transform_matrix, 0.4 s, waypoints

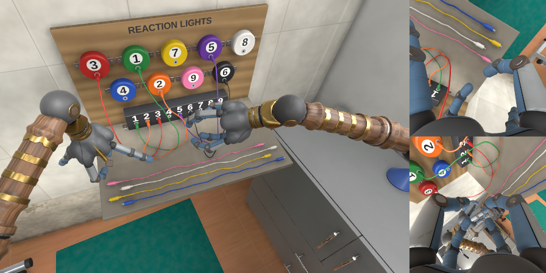R 657 10 237, 47 71 -52, -88 42 -22, 55, tips 0 -37 179, 37 0 179, 0 37 179, -37 0 179. L 696 305 131, 8 -13 -99, -94 32 -12, 38, tips 0 29 163, 144 0 159, 0 -29 163, -144 0 160. Base. Camera 169 184 821, 60 -24 -77, -33 -94 4
right matrix: -0.060 -0.881 0.469 0.657 -0.567 0.417 0.711 0.010 -0.822 -0.223 -0.524 0.237; gripper: 0.055; thumb: 0.000 -0.037 0.179; index: 0.037 0.000 0.179; middle: 0.000 0.037 0.179; ring: -0.037 0.000 0.179
left matrix: -0.332 -0.940 0.082 0.696 -0.938 0.320 -0.132 0.305 0.098 -0.121 -0.988 0.131; gripper: 0.038; thumb: 0.000 0.029 0.163; index: 0.144 0.000 0.159; middle: 0.000 -0.029 0.163; ring: -0.144 0.000 0.160
base: 0.000 0.000 0.000

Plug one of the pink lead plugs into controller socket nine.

right matrix: 0.322 -0.799 0.508 0.654 -0.595 0.247 0.765 0.064 -0.737 -0.548 -0.395 0.238; thumb: 0.000 -0.038 0.179; middle: 0.000 0.038 0.179
left matrix: -0.058 -0.998 0.005 0.695 -0.998 0.058 -0.004 0.311 0.004 -0.006 -1.000 0.093; gripper: 0.039; thumb: 0.000 0.030 0.162; index: 0.146 0.000 0.158; ring: -0.147 0.000 0.156
